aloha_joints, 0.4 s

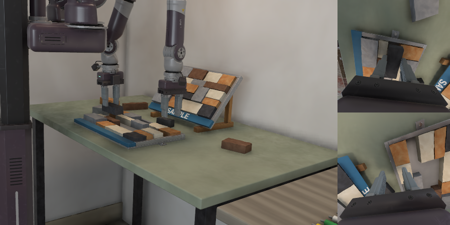R joints -12 60 15 104 -9 1 -78, 393 -121 80, 0 0 -100, -99 -14 0, 45. L joints -32 30 66 102 6 -20 -48, 227 96 83, 4 1 -100, 96 26 4, 38. Torso joints 905. Base. Camera -234 -1478 413, 40 89 -22, 91 -40 5
[-0.557, 0.528, 1.144, 1.785, 0.104, -0.345, -0.843, 0.41, -0.202, 1.048, 0.264, 1.818, -0.154, 0.012, -1.354, 0.48, 0.905, 0.000, 0.000, 0.000]

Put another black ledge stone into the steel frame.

[-0.640, 0.530, 1.177, 1.796, 0.218, -0.443, -0.864, 0.29, -0.202, 1.049, 0.264, 1.816, -0.154, 0.013, -1.353, 0.48, 0.905, 0.000, 0.000, 0.000]
